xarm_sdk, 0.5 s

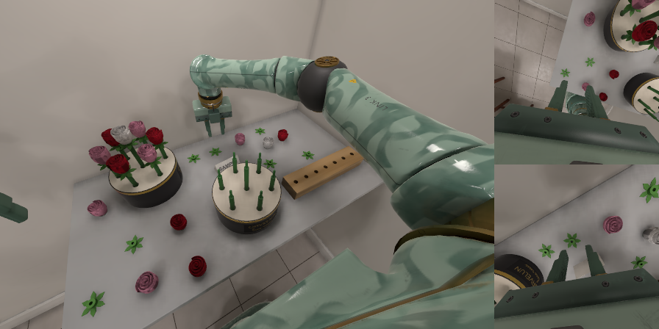R 656 -185 100, 10 -2 -99, -24 -97 0, 34. L 411 210 274, 6 1 -100, 13 -99 0, 34. Base. Camera 160 -37 509, 57 -31 -76, -48 -88 0
right.set_servo_cartesian([656.4, -184.9, 100.0, -179.9, -6.0, -13.7])
right.set_gripper_position(261)
left.set_servo_cartesian([410.5, 210.0, 274.1, -179.8, -3.7, 7.3])
left.set_gripper_position(266)
base.move(0.0, 0.0, 0.0)

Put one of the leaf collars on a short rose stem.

right.set_servo_cartesian([662.8, -185.0, 67.5, -180.1, -7.1, -15.5])
left.set_servo_cartesian([410.2, 209.6, 274.3, -179.8, -3.7, 7.3])
base.move(0.2, -0.1, 0.0)
